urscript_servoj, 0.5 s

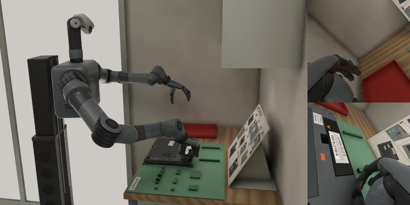R joints 36 50 -59 103 40 -46 30, 582 -108 33, -1 1 -100, 83 56 0, 4, tips 17 31 108, 25 57 109, 6 45 64, -13 42 57. L joints -1 77 -6 119 45 -52 39, 572 400 215, 18 6 -98, -98 1 -18, 85, tips 17 4 124, 28 -97 125, 6 -98 125, -17 -97 121. Torso joints 684. Base. Camera 453 -1560 666, -2 97 -23, 100 2 -3
servoj([0.6329, 0.8777, -1.0329, 1.7995, 0.6997, -0.8108, 0.5160]) # right
rq_move(245) # right
set_thumb([0.017, 0.031, 0.108]) # right
set_index([0.025, 0.057, 0.109]) # right
set_middle([0.006, 0.045, 0.064]) # right
set_ring([-0.013, 0.042, 0.057]) # right
servoj([-0.0110, 1.3505, -0.1079, 2.0843, 0.7823, -0.9081, 0.6831]) # left
rq_move(29) # left
set_thumb([0.017, 0.004, 0.124]) # left
set_index([0.028, -0.097, 0.125]) # left
set_middle([0.006, -0.098, 0.125]) # left
set_ring([-0.017, -0.097, 0.121]) # left
set_torso([0.684])
set_base([0.000, 0.000, 0.0000])

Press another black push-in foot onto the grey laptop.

servoj([0.6269, 0.8524, -1.0451, 1.7577, 0.6897, -0.7894, 0.5068]) # right
rq_move(255) # right
set_thumb([0.022, 0.053, 0.096]) # right
set_index([0.024, 0.038, 0.096]) # right
set_ring([-0.014, 0.043, 0.056]) # right
servoj([0.0066, 1.3475, -0.1229, 2.0741, 0.7844, -0.9102, 0.6796]) # left
rq_move(30) # left
set_index([0.028, -0.098, 0.125]) # left
set_ring([-0.018, -0.098, 0.121]) # left
set_base([0.000, 0.000, -0.0002])
